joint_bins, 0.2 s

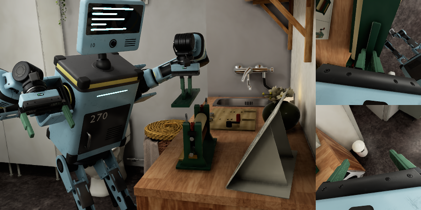R joints 144 91 -90 126 -102 79 41, 464 -442 1140, 70 -6 -71, -8 -100 0, 110. L joints 141 34 -87 97 -67 103 8, 470 153 1147, 0 0 -100, -85 -52 0, 16. Torso joints 415. Base. Camera 1319 -833 1381, -70 68 -21, 70 71 -6

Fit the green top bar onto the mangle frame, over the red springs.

128 128 128 128 128 128 128 255 124 120 126 108 121 129 115 18 128 128 128 128
